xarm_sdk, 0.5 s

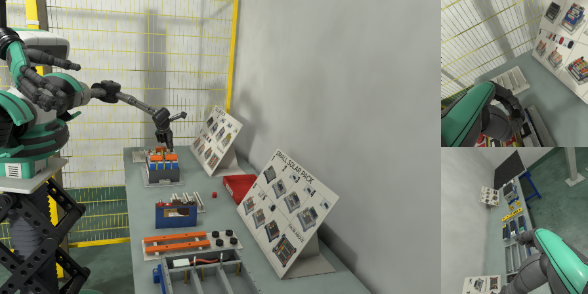R 332 -406 569, 90 24 -35, 8 -91 -41, 96, tips 15 -12 123, 21 106 124, 4 106 125, -13 107 122, -28 104 102. L 433 445 130, 23 8 -97, 30 -95 -1, 10, tips 14 -34 123, 24 -60 125, 6 -59 125, -10 -43 56, -22 -42 51. Base. Camera 663 -1151 700, 1 95 -33, 100 1 7
right.set_servo_cartesian([331.9, -406.4, 568.7, -130.5, -57.0, -39.6])
right.set_gripper_position(850)
right.move_thumb(14.9, -12.0, 123.1)
right.move_index(21.1, 105.7, 124.2)
right.move_middle(3.9, 106.3, 125.3)
right.move_ring(-12.6, 106.7, 121.6)
right.move_little(-28.1, 104.4, 102.2)
left.set_servo_cartesian([432.6, 444.8, 130.1, -179.6, -13.9, 17.4])
left.set_gripper_position(92)
left.move_thumb(14.4, -34.1, 123.4)
left.move_index(24.1, -59.5, 125.0)
left.move_middle(6.0, -59.4, 124.8)
left.move_ring(-9.8, -42.8, 56.2)
left.move_little(-22.2, -41.7, 51.3)
base.move(0.0, 0.0, 0.0)

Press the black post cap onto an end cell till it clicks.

right.set_servo_cartesian([333.3, -405.2, 568.8, -130.6, -57.0, -39.5])
left.set_servo_cartesian([433.1, 444.4, 119.4, -179.6, -13.8, 17.4])
left.set_gripper_position(0)
left.move_thumb(18.2, -58.7, 113.1)
left.move_index(21.4, -46.5, 120.3)
left.move_middle(5.2, -46.8, 119.2)
left.move_ring(-9.9, -43.0, 56.0)
left.move_little(-21.4, -41.2, 50.8)
base.move(0.1, -0.1, 0.0)
